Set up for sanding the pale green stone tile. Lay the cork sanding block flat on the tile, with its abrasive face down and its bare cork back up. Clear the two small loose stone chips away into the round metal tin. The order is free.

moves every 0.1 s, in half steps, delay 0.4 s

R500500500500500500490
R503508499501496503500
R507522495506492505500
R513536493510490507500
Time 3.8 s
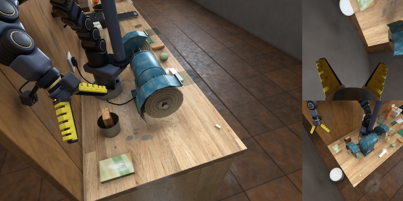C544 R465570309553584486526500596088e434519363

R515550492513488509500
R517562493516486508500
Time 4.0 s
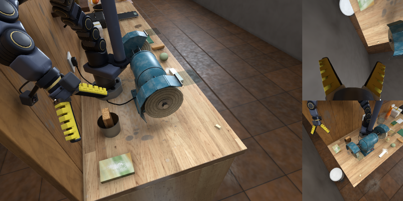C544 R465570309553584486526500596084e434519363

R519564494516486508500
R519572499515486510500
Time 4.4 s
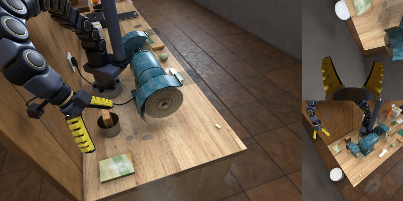C544 R468580307548588497518493598079e434525356

R498580538503482511500
R488568553497484510500e523504533
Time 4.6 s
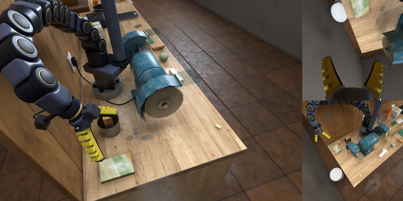C544 R470587307545589505513488598079e434532351

R479546561492486507500e528488553
R471536564488488505500
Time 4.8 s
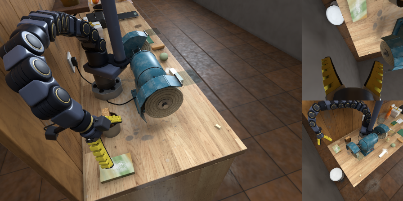C544 R471596308541591512508483598079e435540347

R466528566488490505500
R463520566489490503500
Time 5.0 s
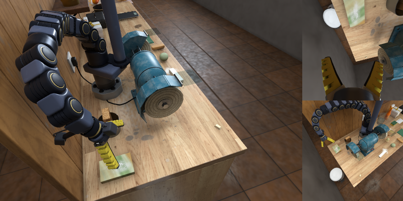C544 R471604313536592515502483599079e438543347

R462514568487490502500
R459512573488488501500
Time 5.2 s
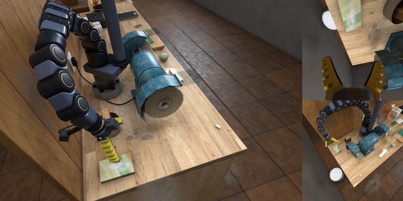C544 R469609320533593514497486599079e441542353

R456510579491486500500
R454514584494486499500
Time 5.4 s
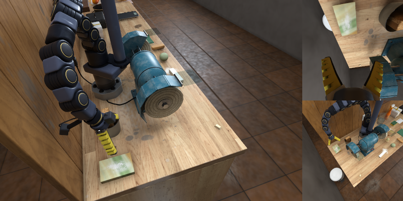C544 R466611325532594511495490599079e446539360

R449516588496484500500e503496538
R451520589498482499500
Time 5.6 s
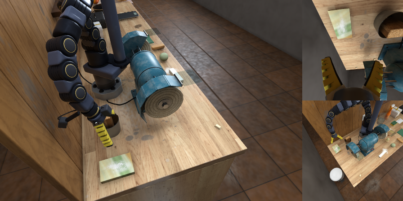C544 R460614334531595507491496599079e451537367

R455522582501482498500
R467530564504484497500
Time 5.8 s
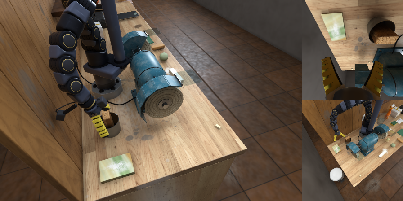C544 R455615343531595505486499599079e454535372

R480536542503488499500
R491526522502492501500
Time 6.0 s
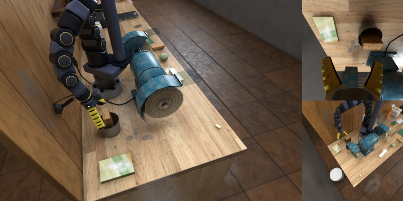C544 R449617353530595505480501598079e454535376

R500508509
hold
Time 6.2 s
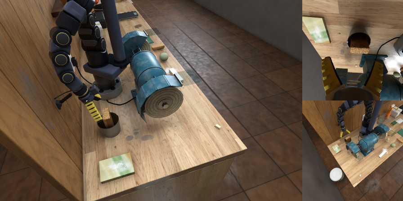C544 R444620361531595507475501597079e452535378

hold
R502512496503502495500
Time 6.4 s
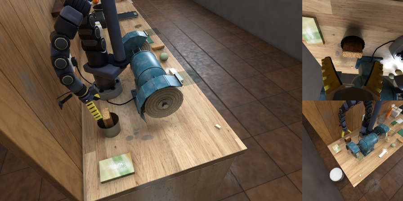C544 R442624365531595509471500596079e449536377

R505522494504502488500
R507528495504502488500
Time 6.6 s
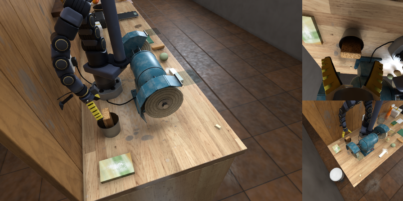C544 R442624365531595509470500595079e449537377

R508528497502500492500e487524477
R506524501502500496500
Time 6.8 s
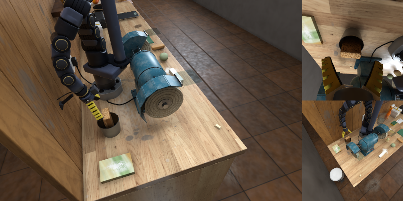C544 R442624365531595510470500595079e449537377

R504520502
R504516500
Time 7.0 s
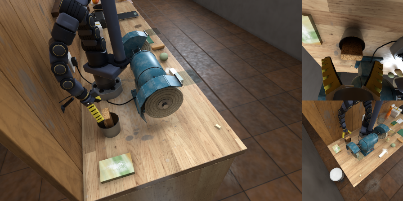C544 R443627365536593511471500596079e446539374

R503512499
R502506501
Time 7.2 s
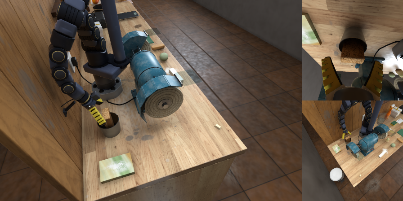C544 R444630364538592512471500596079e445541371

hold
R500500500
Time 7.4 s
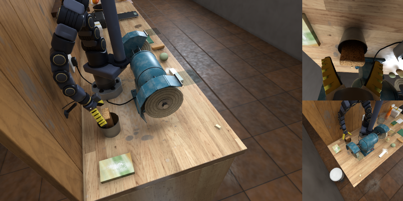C544 R444632365538592512471499596079e444543370

R500500500501500498460
R500500500501500498460
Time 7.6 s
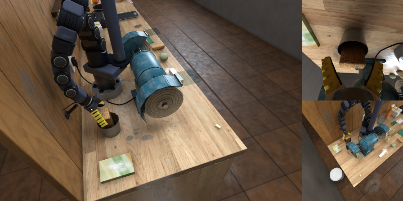C544 R444634364538592512471499596079e444544369

R500500500500500500460
R500500500500500500490
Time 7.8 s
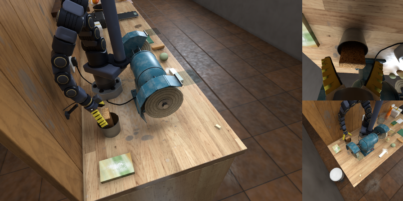C544 R444634365538592512471499596079e444544369

R500498500500500500490
R500492500500500500490
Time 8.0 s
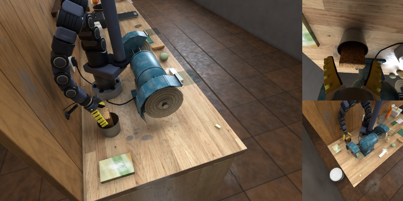C544 R444634365539591512471499596065e444544369

R500482500500500500490
R500470500
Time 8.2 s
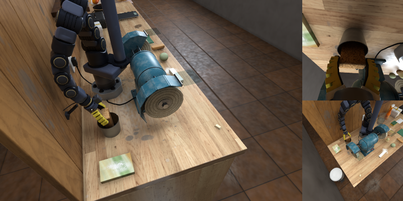C544 R444634365538592512471499596058e444544369

R498460499
R499444497
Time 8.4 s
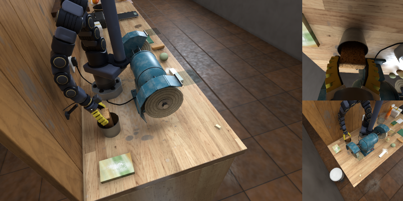C544 R444634365538591512471499596058e444544369

R501432498
R500434500e520464540
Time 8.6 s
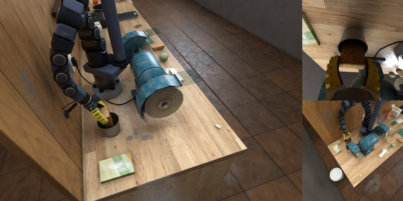C544 R444631365539591512471499596058e444543370

R500444500e516474533
R498468499500502500500
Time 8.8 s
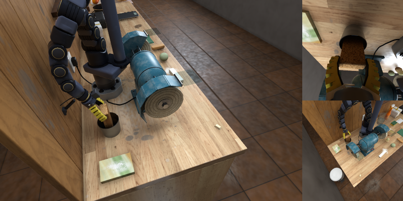C544 R444626365538592512471499596058e445540372

R500490500
hold
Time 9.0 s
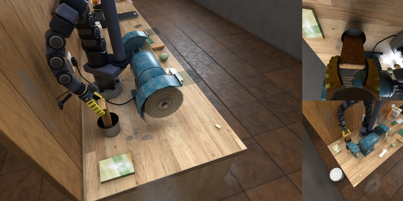C544 R445618364538592512471499596058e447535376

hold
R508502481499500502500
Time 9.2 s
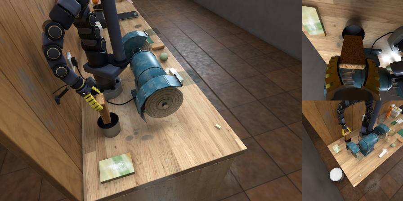C544 R444613365538592512471499596058e449532380

R516504461500500504500
R523504447501498503500
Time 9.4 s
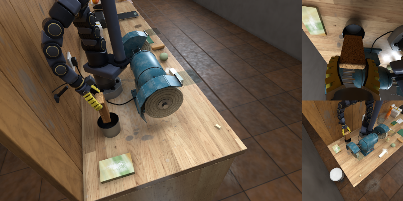C544 R444612365538592512472499596058e450531381

R528506438501498498500
R531506433500498496500
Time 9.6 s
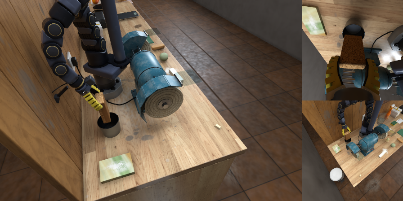C544 R445612364538592512472499596058e450531381

R530506430501496494500
R533508425501496494500
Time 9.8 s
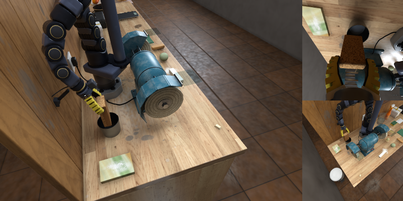C544 R447613359537592512471499596058e451532379

R538512418500498496500
R546512413500498500500
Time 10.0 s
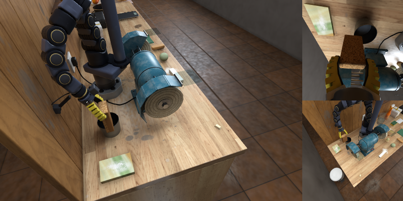C544 R450613352537592513470498596058e450533376

R547514411501498507500e476528438
R539520421499500520500e490530441
